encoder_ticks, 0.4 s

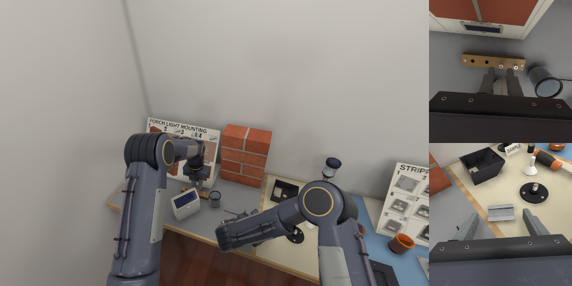R joints -22 73 22 102 -108 89 -30, 495 -21 50, 70 -48 -53, -57 -82 0, 81. L joints 0 49 -15 74 -11 55 -3, 573 297 74, 0 0 -100, 0 -100 0, 22. Torso joints 518. Base. Camera 56 30 747, 76 27 -59, 33 -94 0
1802,2881,2304,3205,817,3058,1702,81,2051,2606,1881,2885,1925,2678,2008,22,518,0,0,2048

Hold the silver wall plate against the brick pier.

1824,2924,2279,3173,778,3042,1707,81,2051,2607,1881,2885,1925,2677,2008,22,518,0,0,2048
